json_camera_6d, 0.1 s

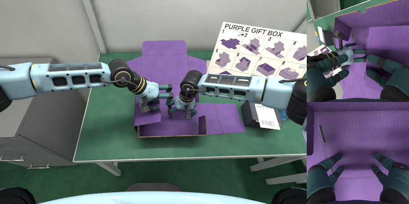R 126 52 709, -4 54 84, -100 -1 -4, 70, tips 18 -43 129, 19 43 129, -19 43 129, -19 -44 129. L 41 5 585, 63 41 66, -78 36 51, 36, tips 19 26 110, 19 -26 111, -19 -27 111, -19 26 111. Base. Head 0 57. Camera 641, 0 -54 -84
{"right": {"position": [0.126, 0.052, 0.709], "rotation": [0.013, 0.839, -0.544, -0.999, -0.013, -0.043], "gripper": 0.070, "thumb": [0.018, -0.043, 0.129], "index": [0.019, 0.043, 0.129], "middle": [-0.019, 0.043, 0.129], "ring": [-0.019, -0.044, 0.129]}, "left": {"position": [0.041, 0.005, 0.585], "rotation": [0.028, 0.839, -0.543, -0.780, 0.358, 0.513], "gripper": 0.036, "thumb": [0.019, 0.026, 0.110], "index": [0.019, -0.026, 0.111], "middle": [-0.019, -0.027, 0.111], "ring": [-0.019, 0.026, 0.111]}, "base": [0.000, 0.000, 0.000], "head": [0.002, 0.996]}

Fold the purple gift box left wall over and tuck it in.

{"right": {"position": [0.126, 0.056, 0.715], "rotation": [0.014, 0.840, -0.543, -0.998, -0.025, -0.064], "gripper": 0.056, "thumb": [0.018, -0.039, 0.130], "index": [0.019, 0.043, 0.129], "middle": [-0.019, 0.044, 0.129], "ring": [-0.019, -0.048, 0.129]}, "left": {"position": [0.031, 0.000, 0.578], "rotation": [0.028, 0.840, -0.541, -0.834, 0.318, 0.451], "gripper": 0.037, "thumb": [0.019, 0.026, 0.111], "index": [0.019, -0.026, 0.111], "middle": [-0.019, -0.027, 0.111], "ring": [-0.019, 0.027, 0.111]}, "base": [0.000, 0.000, 0.000], "head": [0.002, 0.996]}
